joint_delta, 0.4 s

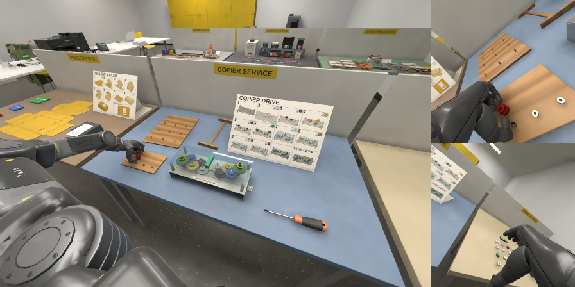R joints -31 64 47 131 58 -53 23, 405 -411 223, 42 2 -91, 91 5 42, 96, tips 15 -12 123, 21 106 124, 4 106 125, -13 107 122, -28 104 102. L joints 95 99 -125 68 120 -25 -26, 299 737 11, 0 0 -100, -93 -36 0, 20, tips 16 -22 106, 17 -71 107, 6 -43 74, -10 -40 66, -21 -39 60. Torso joints 289. Base. Head 37 38. Camera 79 53 589, 60 47 -64, 60 -80 -2

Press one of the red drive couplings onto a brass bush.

Rt500500500r500500500 L500500500500500500499492t501495500i501507500m500500500r500500500l500500500 B500500500
